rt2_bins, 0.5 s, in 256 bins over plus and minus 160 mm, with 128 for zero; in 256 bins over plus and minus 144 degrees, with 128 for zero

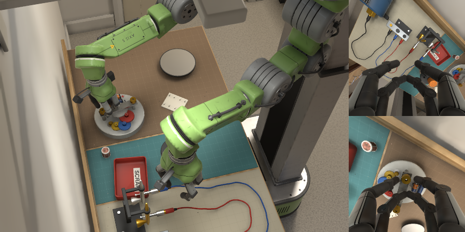R 584 7 84, -8 -4 -100, 46 -89 0, 29, tips 18 -23 147, 18 22 147, -18 5 146, -18 -6 146. L 456 414 271, -1 -1 -100, 59 -81 0, 30, tips 19 23 146, 18 -23 146, -18 -5 145, -18 5 145. Base. Camera 616 910 1347, -15 -54 -83, -97 26 1

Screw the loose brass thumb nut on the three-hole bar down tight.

0 134 122 128 128 128 160 196 128 128 128 128 128 128 128 128 128 128 128 128 128 128 128 128 128 128 193 128 128 128 128 128 128 128 128 128 128 128 128 128 128 128
